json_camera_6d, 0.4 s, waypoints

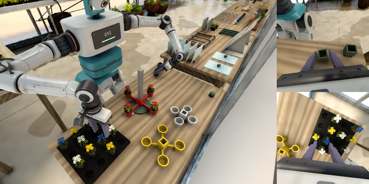R -172 184 645, 0 73 69, -91 -29 30, 53. L 154 -181 1213, -64 30 71, 42 -63 65, 54. Base. Camera 749, 0 -72 -69
{"right": {"position": [-0.172, 0.184, 0.645], "rotation": [-0.420, 0.624, -0.659, -0.907, -0.291, 0.303], "gripper": 0.053}, "left": {"position": [0.154, -0.181, 1.213], "rotation": [-0.641, -0.717, -0.273, 0.425, -0.628, 0.652], "gripper": 0.054}, "base": [0.000, 0.000, 0.000]}

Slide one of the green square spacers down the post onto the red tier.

{"right": {"position": [-0.172, 0.184, 0.645], "rotation": [-0.420, 0.624, -0.659, -0.907, -0.291, 0.303], "gripper": 0.053}, "left": {"position": [0.154, -0.182, 1.213], "rotation": [-0.642, -0.717, -0.271, 0.425, -0.627, 0.653], "gripper": 0.025}, "base": [0.000, 0.000, 0.000]}
